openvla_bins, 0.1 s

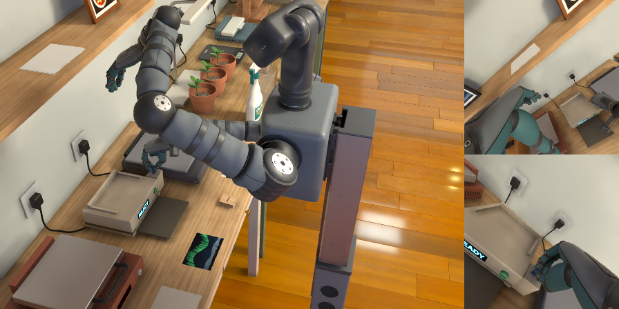R -263 44 1653, -14 74 65, -97 -25 6, 0, tips 16 43 122, 23 56 124, 6 55 124, -10 42 56, -22 42 51. L -237 -171 1239, 1 79 62, 96 17 -23, 96, tips 15 12 123, 21 -106 124, 4 -106 125, -13 -107 122, -28 -104 102. Camera 1158, -1 -78 -62

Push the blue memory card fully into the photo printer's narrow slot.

128 129 129 128 128 128 1 128 128 128 128 128 128 128 128 128 128 128 128 128 128 128 128 128 128 128 128 128 255 128 128 128 128 128 128 128 128 128 128 128 128 128 128 128
